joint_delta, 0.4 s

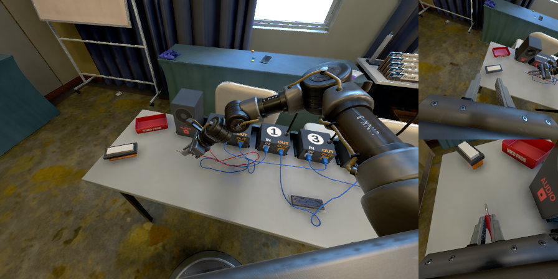R joints 92 18 -120 99 -19 -9 -84, 557 21 66, 24 62 -75, 93 -36 0, 12. L joints 155 89 -107 130 -82 12 -60, 433 455 388, 71 -24 -67, -31 -95 1, 33. Torso joints 693. Base. Head -9 48. Camera 127 -12 607, 66 -11 -74, -16 -99 0

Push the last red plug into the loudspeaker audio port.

R486466527519438338673488 L497503497502503496498500 T504 B500500500 E501500
